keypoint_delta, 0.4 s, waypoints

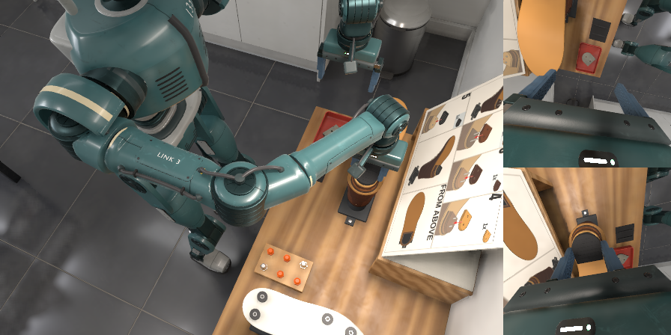R 188 827 422, 0 100 -1, -91 1 41, 49. L 155 758 629, 0 100 0, -91 1 41, 110. Base. Camera 1054, -8 88 47, 100 9 0

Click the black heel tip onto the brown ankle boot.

R500500500491500504509500496 L502501499500499501500500501 B500500500
